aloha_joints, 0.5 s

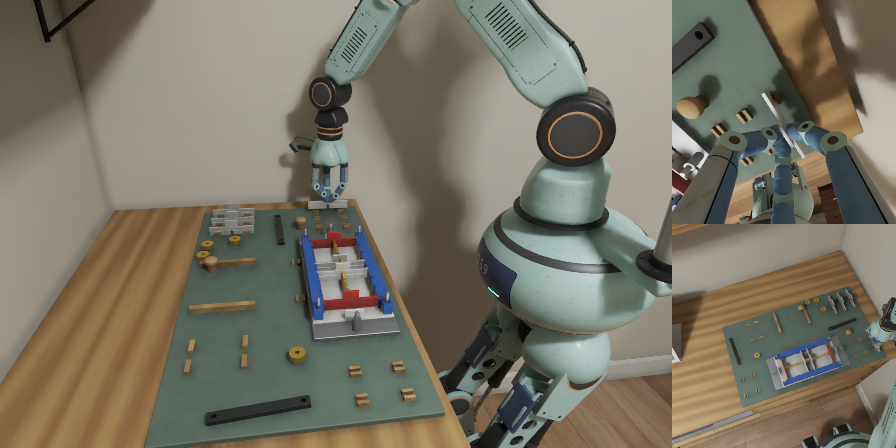R joints 35 34 108 5 34 110, 386 -282 913, 1 -1 -100, -87 -50 0, 0, tips 0 -7 145, 9 5 147, -5 2 145. Torso joints 308. Base. Camera 524 690 1353, -14 -87 -47, -99 15 2
[0.617, 0.585, 1.881, 0.094, 0.592, 1.924, 0.00, 0.000, -0.007, 0.145, 0.009, 0.005, 0.147, -0.005, 0.002, 0.145, 0.308, 0.000, 0.000, 0.000]

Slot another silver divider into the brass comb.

[0.527, 0.453, 1.932, 0.050, 0.688, 2.053, 0.15, 0.000, 0.012, 0.132, -0.019, -0.012, 0.124, 0.019, -0.011, 0.125, 0.308, 0.000, 0.000, 0.000]
